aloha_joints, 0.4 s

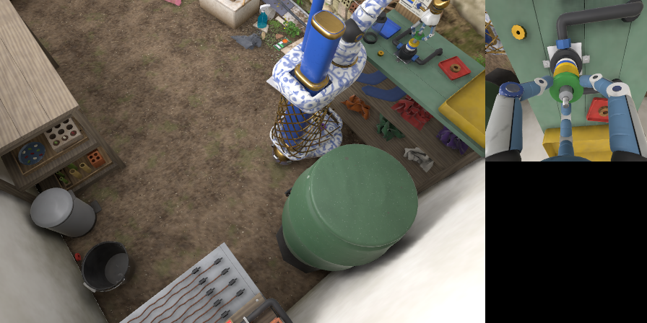R joints 13 29 -9 103 5 49 14, 492 -153 960, 0 -1 -100, 80 -61 0, 46, tips 0 -30 146, 27 16 146, -27 16 146. Torso joints 560. Base. Camera -1073 -589 2206, 25 31 -91, 79 -62 1
[0.219, 0.500, -0.150, 1.801, 0.087, 0.848, 0.243, 0.32, 0.000, -0.030, 0.146, 0.027, 0.016, 0.146, -0.027, 0.016, 0.146, 0.560, 0.000, 0.000, 0.000]

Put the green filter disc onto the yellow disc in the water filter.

[0.226, 0.559, -0.141, 1.825, 0.099, 0.763, 0.233, 0.22, 0.000, -0.009, 0.137, 0.000, 0.000, 0.132, 0.000, 0.000, 0.132, 0.560, 0.000, 0.000, 0.000]
